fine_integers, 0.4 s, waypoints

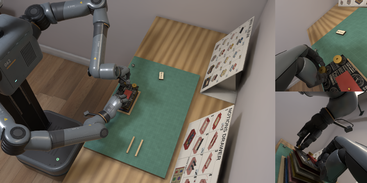R 570 111 91, 27 76 -59, 20 55 81, 0, tips 23 44 80, 23 37 118, 6 44 75, -13 41 66. L 530 212 94, 1 0 -100, 1 -100 0, 17, tips 17 -31 122, 25 -65 124, 6 -63 124, -13 -41 64. Base. Camera 921 -566 1205, -22 55 -81, 93 38 0
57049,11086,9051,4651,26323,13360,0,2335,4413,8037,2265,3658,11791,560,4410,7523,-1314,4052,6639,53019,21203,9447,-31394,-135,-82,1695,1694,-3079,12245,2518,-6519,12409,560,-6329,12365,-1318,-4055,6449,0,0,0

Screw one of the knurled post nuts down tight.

57042,11759,8848,4746,26320,13279,145,2340,4459,8003,2363,4689,12308,560,4387,7546,-1294,4054,6629,53095,21394,9351,-30324,8174,37,195,1786,-3804,12144,2471,-5910,12301,560,-5860,12183,-1321,-4056,5990,-3,3,2
